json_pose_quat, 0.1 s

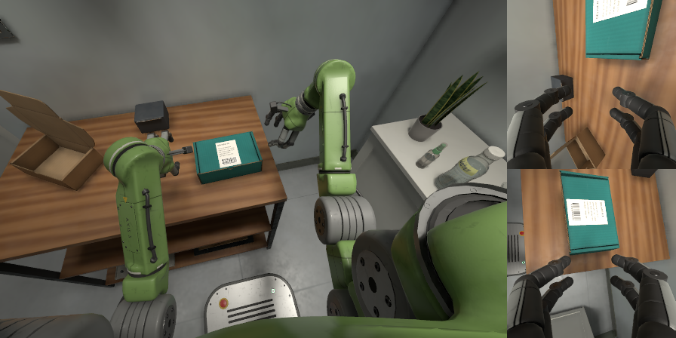R 546 -181 975, 28 39 -88, 96 -8 27, 60, tips 18 -38 147, 18 38 147, -18 38 147, -18 -38 147. L 536 158 974, 68 2 -73, -73 -2 -68, 60, tips 19 38 146, 18 -38 146, -18 -38 147, -18 38 146. Base. Head -12 56. Camera 102 -15 1467, 54 -12 -83, -21 -98 0
{"right": {"position": [0.546, -0.181, 0.975], "rotation": [0.045, -0.692, -0.678, -0.242], "gripper": 0.060, "thumb": [0.018, -0.038, 0.147], "index": [0.018, 0.038, 0.147], "middle": [-0.018, 0.038, 0.147], "ring": [-0.018, -0.038, 0.147]}, "left": {"position": [0.536, 0.158, 0.974], "rotation": [0.265, -0.669, 0.646, -0.255], "gripper": 0.060, "thumb": [0.019, 0.038, 0.146], "index": [0.018, -0.038, 0.146], "middle": [-0.018, -0.038, 0.147], "ring": [-0.018, 0.038, 0.146]}, "base": [0.000, 0.000, 0.000], "head": [-0.214, 0.980]}

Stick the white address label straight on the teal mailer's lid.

{"done": true}
